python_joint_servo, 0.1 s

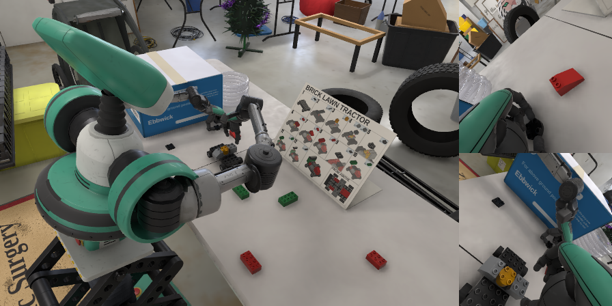R joints 94 8 -83 65 96 -58 -36, 588 126 839, 7 -2 -100, 7 100 -1, 30, tips 15 16 124, 15 78 126, 6 43 74, -10 40 66, -22 39 60. L joints 61 50 -52 76 57 -51 13, 673 323 736, 0 0 -100, -99 14 0, 15, tips 17 -25 107, 17 -67 108, 6 -43 66, -10 -40 59, -21 -40 53. Torso joints 173. Base. Camera -144 -707 1629, 52 60 -62, 76 -65 1
right.servo_j([1.633, 0.138, -1.455, 1.132, 1.672, -1.012, -0.623])
right.gripper.move(0.030)
right.move_thumb(0.015, 0.016, 0.124)
right.move_index(0.015, 0.078, 0.126)
right.move_middle(0.006, 0.043, 0.074)
right.move_ring(-0.010, 0.040, 0.066)
right.move_little(-0.022, 0.039, 0.060)
left.servo_j([1.073, 0.869, -0.908, 1.328, 0.990, -0.891, 0.232])
left.gripper.move(0.015)
left.move_thumb(0.017, -0.025, 0.107)
left.move_index(0.017, -0.067, 0.108)
left.move_middle(0.006, -0.043, 0.066)
left.move_ring(-0.010, -0.040, 0.059)
left.move_little(-0.021, -0.040, 0.053)
torso.move(0.173)
base.move(0.000, 0.000, 0.000)

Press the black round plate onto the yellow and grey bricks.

right.servo_j([1.631, 0.161, -1.456, 1.158, 1.663, -1.006, -0.601])
right.gripper.move(0.034)
right.move_thumb(0.015, 0.013, 0.124)
right.move_index(0.015, 0.082, 0.126)
right.move_middle(0.006, 0.043, 0.073)
right.move_little(-0.021, 0.039, 0.059)
left.servo_j([1.076, 0.869, -0.908, 1.328, 0.990, -0.895, 0.232])
left.gripper.move(0.001)
left.move_thumb(0.017, -0.030, 0.105)
left.move_index(0.019, -0.059, 0.105)
left.move_middle(0.006, -0.043, 0.064)
left.move_ring(-0.010, -0.041, 0.057)
left.move_little(-0.021, -0.040, 0.052)
